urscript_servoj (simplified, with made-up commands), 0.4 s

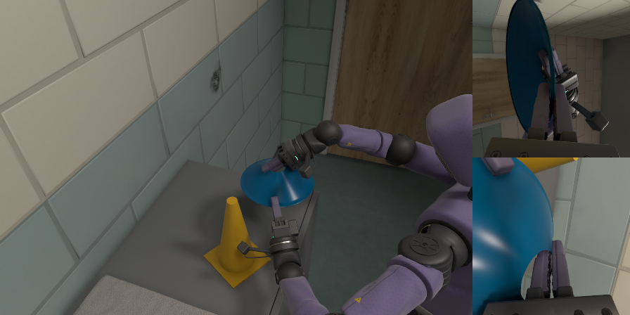R joints 98 -11 -61 61 -114 58 -79, 460 217 249, 44 72 -54, 29 46 84, 2. L joints 84 93 -106 118 75 54 -83, 387 257 211, 77 -43 47, -35 32 88, 4. Torso joints 294. Camera -77 691 867, 64 -45 -63, -61 -79 -5
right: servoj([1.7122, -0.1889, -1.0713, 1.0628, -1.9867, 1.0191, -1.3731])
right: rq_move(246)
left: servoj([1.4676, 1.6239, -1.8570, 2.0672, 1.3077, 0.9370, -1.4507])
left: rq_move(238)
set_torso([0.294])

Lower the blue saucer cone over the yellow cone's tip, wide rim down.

right: servoj([1.7093, -0.1892, -1.0690, 1.0594, -1.9825, 1.0114, -1.3889])
right: rq_move(190)
left: servoj([1.4678, 1.6253, -1.8563, 2.0679, 1.3066, 0.9342, -1.4432])
left: rq_move(255)
